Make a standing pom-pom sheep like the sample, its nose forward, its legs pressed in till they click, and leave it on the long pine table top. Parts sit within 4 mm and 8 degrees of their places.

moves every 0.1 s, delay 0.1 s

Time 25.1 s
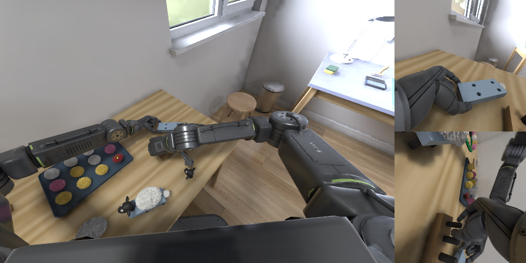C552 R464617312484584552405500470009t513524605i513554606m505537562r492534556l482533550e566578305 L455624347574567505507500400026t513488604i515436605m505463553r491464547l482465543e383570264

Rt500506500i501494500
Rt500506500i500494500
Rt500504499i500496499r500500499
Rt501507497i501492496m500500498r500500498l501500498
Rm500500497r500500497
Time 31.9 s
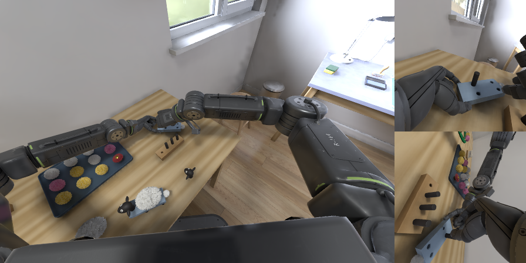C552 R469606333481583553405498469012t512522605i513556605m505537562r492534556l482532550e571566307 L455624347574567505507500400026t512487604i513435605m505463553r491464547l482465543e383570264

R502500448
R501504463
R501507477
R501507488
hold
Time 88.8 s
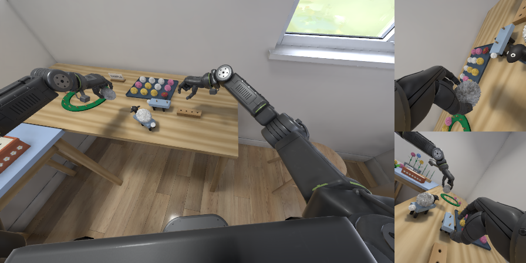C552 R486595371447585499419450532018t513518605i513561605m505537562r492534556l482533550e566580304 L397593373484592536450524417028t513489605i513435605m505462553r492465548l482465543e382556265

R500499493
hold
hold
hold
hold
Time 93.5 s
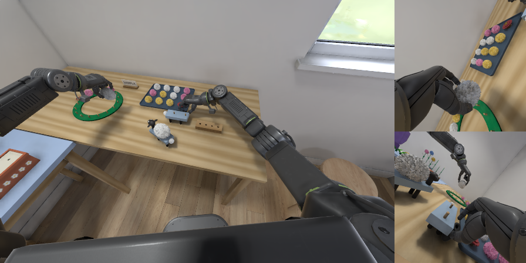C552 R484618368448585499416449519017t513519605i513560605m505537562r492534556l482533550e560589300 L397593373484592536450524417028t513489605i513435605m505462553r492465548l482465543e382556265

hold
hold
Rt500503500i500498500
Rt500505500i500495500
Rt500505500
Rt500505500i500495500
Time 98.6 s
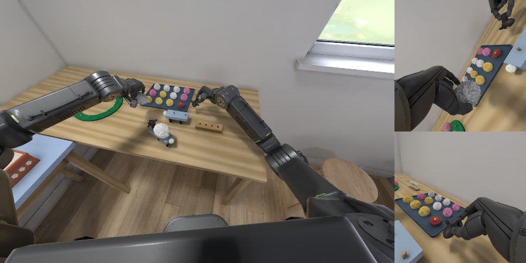C552 R503607376443580517499479598005t514527605i514552606m505537555r491536548l482535544e573601289 L442594366480592534461524411028t513489604i513435605m505462553r491464547l482465543e390558277

R527503504482512514500 L573501487500494500500
R527504504482512514500 L571502487501495500500e543506536
R527504504483512515500 L561506489501495500500
R527504504483513515500 L548511491
R527503504483513515500 L530515494
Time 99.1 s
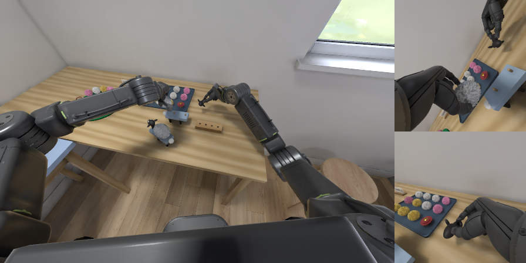C552 R512608378431572509516502599005t514527605i514552606m505537555r491536548l482535544e574601288 L466595362478592533467525409028t513489604i513435605m505462553r491464547l482465543e402561287

R526503504483512514500 L516515496500499500500
R525503504482512514500 L506511498
R525503504482512514500
R526504504482512515500
R526504503483512515500e505496501
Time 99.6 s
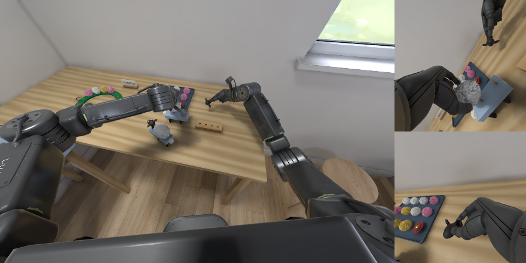C552 R523609380418557506529532590005t514527605i514552606m505537555r491536548l482535544e576601287 L474600360477592532469525408028t513489604i513435605m505462553r491464547l482465543e408564291

R526505503483512514500e505496501
R525506503483512514500e505496501
R523509503484511513500
R520511502487510511500
R514514501491507507500
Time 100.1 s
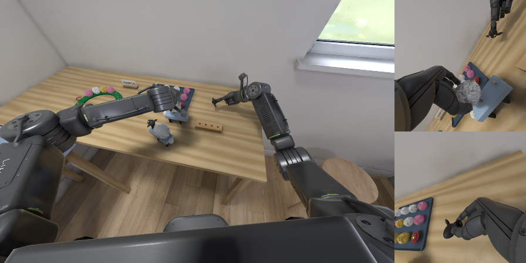C552 R532611382410542509534557575005t514527605i514552606m505537555r491536548l482535544e578600287 L474600360477592532469525408028t513489604i513435605m505462553r491464547l482465543e408564291

R508514500495504504500
R503511499
hold
hold
hold
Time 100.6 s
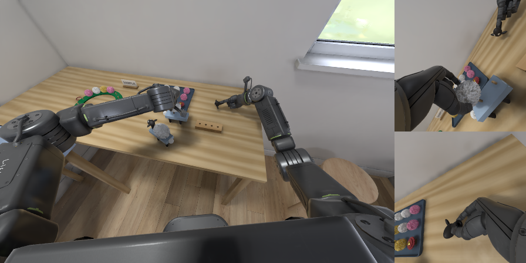C552 R535616382408538510534563570005t514527605i514552606m505537555r491536548l482535544e578601287 L474600360477592532469525408028t513489604i513435605m505462553r491464547l482465543e408564291

R500499499500500500500
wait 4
R499499499 L499499499
R498499499 L498500499
hold
hold
hold
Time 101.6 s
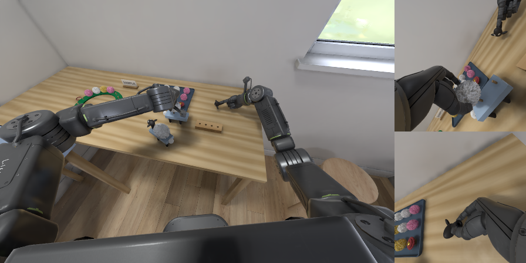C552 R535616382408538510534563570005t514527605i514552606m505537555r491536548l482535544e578601287 L473600360477592532469525408028t513489604i513435605m505462553r491464547l482465543e408564291

hold
R500504499496500500500
R500509500493500500500
R500513500492500500500
R499513499494500500500
R499513498
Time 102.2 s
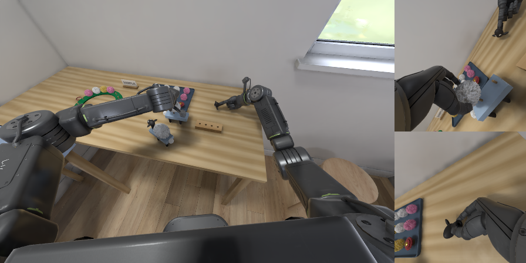C552 R535618382408538508534567566005t514527605i514552606m505537555r491536548l482535544e577600288 L473600360477592532469525408028t513489604i513435605m505462553r491464547l482465543e408564291

R500511498t500507498i500494498
R500508499t500502499i500498499
Rt500499500i500501500
Rt500499500
Rt500498500i500502500
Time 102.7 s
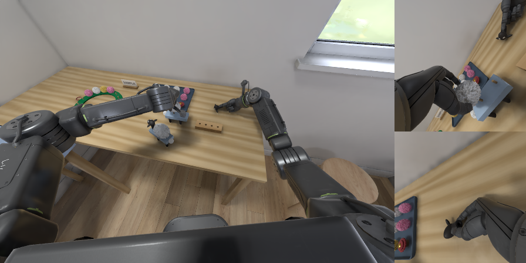C552 R535622382408539507534569564006t514526605i513553605m505537555r491536548l482535544e576600288 L473600360477592532469525408028t513489604i513435605m505462553r491464547l482465543e408564291

Rt500498500i500502500
Rt500494500i500505500m500500501r500500501l500500501
Rt500493500i500506500m500499504r500498503l500498502
Rm500500505l500498503
Rt499498500i499503500m500500505r500498503l500499502
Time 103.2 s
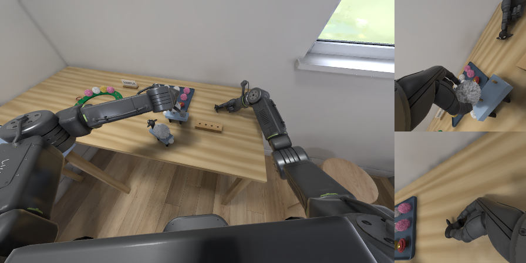C552 R535623382408539507534569564015t513520605i513558606m505537556r491535549l482534545e576600288 L473600360477592532469525408028t513489604i513435605m505462553r491464547l482465543e408564291

Rm500500504r500499503
Rr500500502l501500501
Rr500500502l501500501
Rl501500501
R501499499r500500502l500500501
R505499498l500500501
R510499498l500500501
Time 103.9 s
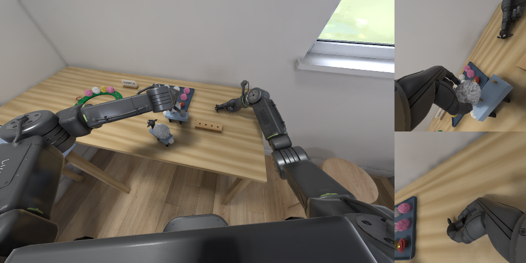C552 R535623382408539507534569564018t513518605i513561606m505536562r492533555l482533548e576600288 L473600360477592532469525408028t513489604i513435605m505462553r491464547l482465543e408564291

R515498498r500501501l500500501
R518497498l500500501
R521494497
R523490497l501500501e515491500
R521480497e522485501
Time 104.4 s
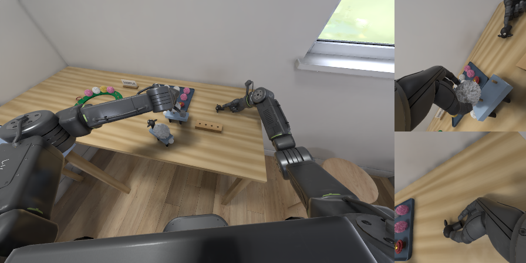C552 R540622382408539507534569564018t513518605i513561606m505536562r492534556l482533549e578600288 L473600360477592532469525408028t513489604i513435605m505462553r491464547l482465543e408564291

R517472498e525479503
R512470498e523480504
R508474498e517483504
R504483498
hold
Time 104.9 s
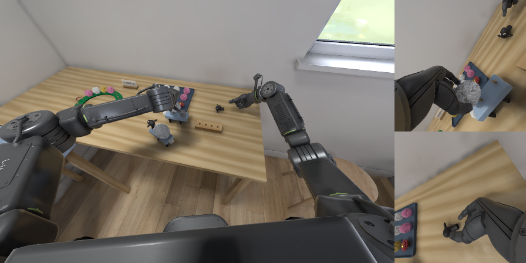C552 R546614381408539507534569564018t513518605i513561606m505536562r492534556l482533550e587594288 L473600360477592532469525408028t513489604i513435605m505462553r491464547l482465543e408564291

hold
hold
R500499499
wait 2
L500503499
L500508499499501501500
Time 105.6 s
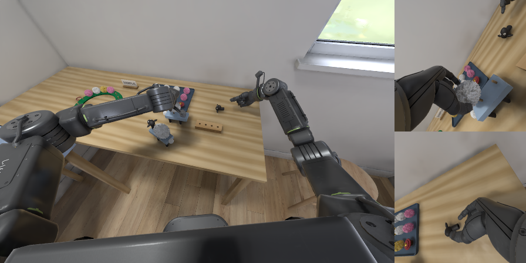C552 R547611381408539507534569564018t513518605i513561606m505536562r492534556l482533550e588592288 L473600360477592532469525408028t513489604i513435605m505462553r491464547l482465543e408564291

L500512499
L500513499
L500512499500501500500
L500511498
hold
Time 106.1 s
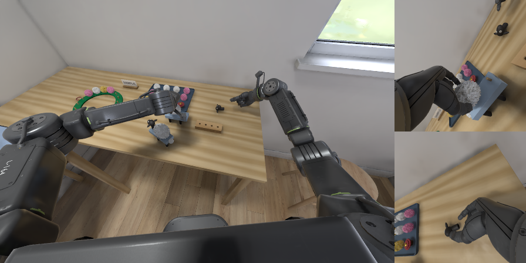C552 R547611381408539507534569564018t513518605i513561606m505536562r492534556l482533550e588592288 L473605360477592532467523408028t513489604i513435605m505462553r491464547l482465543e408566290

L499504499
L499501499
hold
hold
Lt500491499i501509499
Lt500497500i500503500
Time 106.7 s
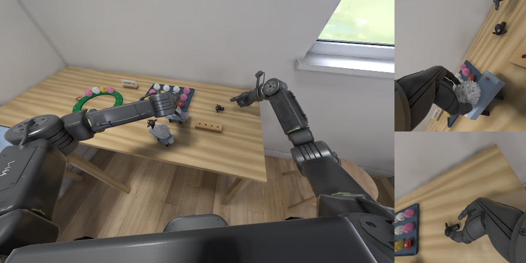C552 R547611381408539507534569564018t513518605i513561606m505536562r492534556l482533550e588592288 L473606360477592532467524409028t513489604i513435605m505462553r491464547l482465543e408567290

Lt500501500i500499500
Lt500501500i500499500
Lt500502500i500499500
Lt500502500i500498500
Lt500505500i500494500m500500501r500501501l500500501
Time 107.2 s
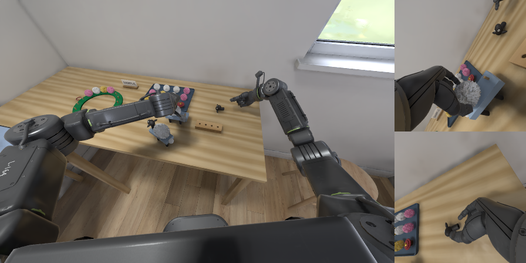C552 R547611381408539507534569564018t513518605i513561606m505536562r492534556l482533550e588592288 L473606360477592532467524409032t512492605i512432605m505462553r491464547l482465543e408567290

Lt500510500i500488500m500501505r500500503l501502502
Lm500502506r500501505l500502504
Lt500505500m500501506r500501503l500501503
Rt500498500i500501500 L500498499t500503500i500497500m500500505r501502503
R498499499501499497500t500493500i500507500 L500489498r500501503l501500501
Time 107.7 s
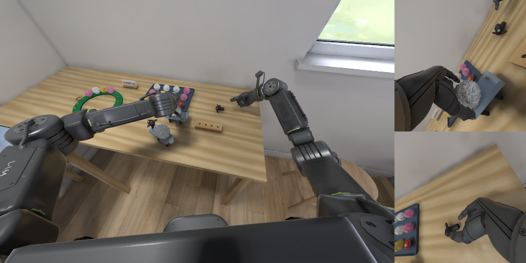C552 R547611381408539507534569564018t513518605i513561606m505536562r492534556l482533550e588592288 L473606360477592532467524409047t512502605i512420606m505464560r491465551l482467547e408567290

R497498499503497494500t500492500i500507500 L500479499r500501503l501500501
R494497498507494489500 L494468504l500500501e497481502
R492497498510492484500 L486462512501502501500r500500502l500500501
R490497498513489479500 L475459524501504501500l500500501
R488496498515487475500 L465459533501505501500l500500501
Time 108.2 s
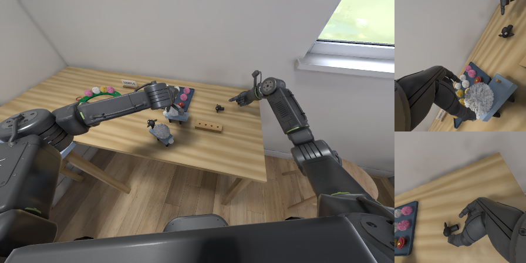C552 R546611381413549505538560571029t512510605i513568606m505536562r492534556l482533550e588592288 L471597362477592533466524409049t512503605i512419606m505464562r492467555l482467548e407563290

R486496498516486473500 L461461537501505501500l500500501
R486497498516486472500 L464466534501505501500
R486497498517486472500 L472473527l501500501
R486497497517485472500 L480481518501503501500
R486497497517485472500 L488489510
